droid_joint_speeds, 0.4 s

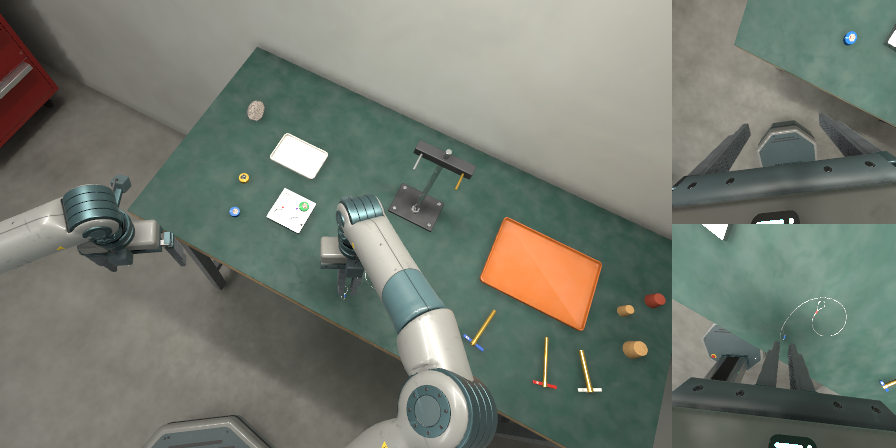R joints -32 135 17 92 -46 83 19, 521 -469 59, -25 3 -97, -10 -99 0, 16. L joints 109 7 -88 79 -72 98 -106, 602 -54 104, 0 0 -100, 0 -100 0, 128. Torso joints 500. Camera 301 -355 1002, 37 -10 -92, -11 -99 7

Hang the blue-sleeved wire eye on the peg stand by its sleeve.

[-0.04, -0.11, -0.05, 0.09, 0.01, -0.15, 0.09, 0.87, 0.00, 0.00, 0.00, 0.00, 0.00, 0.00, 0.00, 0.00, 0.000]
